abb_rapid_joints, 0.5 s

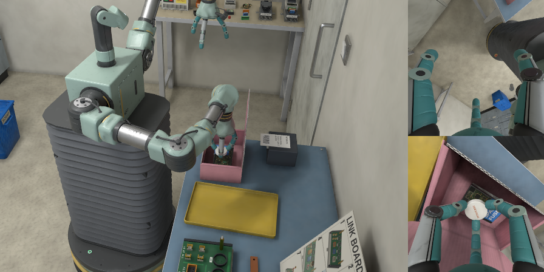R joints 88 16 -78 98 -135 127 115, 473 -25 82, 0 0 -100, -20 98 0, 39, tips 0 -27 146, 24 14 146, -24 14 146. L joints 2 136 26 109 -77 116 -97, 308 333 351, 0 0 -100, 0 -100 0, 142, tips 0 82 147, 71 -41 147, -71 -41 147. Torso joints 245. Base. Camera 708 -1159 1055, -20 76 -62, 96 28 3
T_ROB_R: MoveAbsJ [88.0,16.4,-78.0,98.0,-135.4,126.7,115.1], vmax, fine, tool0;
T_ROB_R: g_MoveTo 39.0;
T_ROB_R: Set_thumb [0.0,-27.2,146.4];
T_ROB_R: Set_index [24.3,13.6,145.9];
T_ROB_R: Set_middle [-23.9,13.7,146.1];
T_ROB_L: MoveAbsJ [1.6,135.9,26.3,108.8,-76.6,116.2,-96.9], vmax, fine, tool0;
T_ROB_L: g_MoveTo 142.1;
T_ROB_L: Set_thumb [0.0,82.0,146.6];
T_ROB_L: Set_index [71.1,-41.1,146.5];
T_ROB_L: Set_middle [-71.1,-41.0,146.5];
Set_torso [245.3];
Set_base [0.0,0.0,0.0];

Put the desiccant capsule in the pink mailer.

T_ROB_R: MoveAbsJ [84.1,16.5,-79.4,97.6,-137.6,123.4,116.0], vmax, fine, tool0;
T_ROB_R: g_MoveTo 24.3;
T_ROB_R: Set_thumb [0.0,-22.3,145.0];
T_ROB_R: Set_index [19.2,9.5,144.9];
T_ROB_R: Set_middle [-17.8,10.4,143.5];
T_ROB_L: MoveAbsJ [1.6,135.9,26.2,108.8,-76.6,116.2,-96.9], vmax, fine, tool0;
Set_base [0.0,-0.1,0.0];
